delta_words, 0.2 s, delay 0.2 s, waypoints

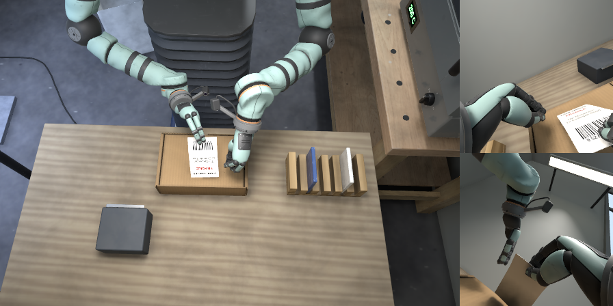R -68 821 383, 40 40 -83, 4 -91 -42, 0, tips 14 31 103, 17 40 104, 5 38 105. L 2 833 322, -34 94 -5, -15 0 99, 0, tips 12 -36 104, 18 -43 106, 4 -42 105. Camera 977, 1 92 39, 100 -1 0

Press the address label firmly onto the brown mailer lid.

R left 1 down 25 away 9 ccw 1 tipleft 4t501511496i499494497m499497498 L left 44 down 15 near 4 tipaway 0 open 1t501497499i499504498m499501500
